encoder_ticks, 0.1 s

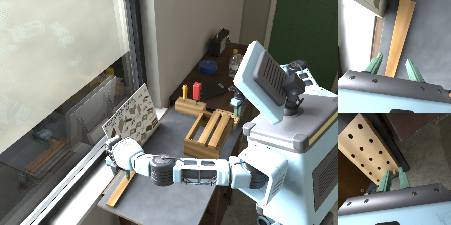R joints 114 52 -114 98 91 -71 46, 488 -309 910, -1 0 -100, 0 -100 0, 22. L joints 108 47 -107 50 102 -77 -66, 588 493 928, -1 -1 -100, -92 -39 1, 64. Torso joints 470. Base. Camera -294 955 2078, 58 -52 -62, -69 -72 -4
3340,2637,755,3167,3088,1241,2568,22,3273,2580,834,2612,3206,1168,1302,64,470,0,0,2048

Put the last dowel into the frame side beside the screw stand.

3340,2637,755,3167,3088,1241,2568,0,3273,2580,834,2612,3206,1168,1302,64,470,0,0,2048
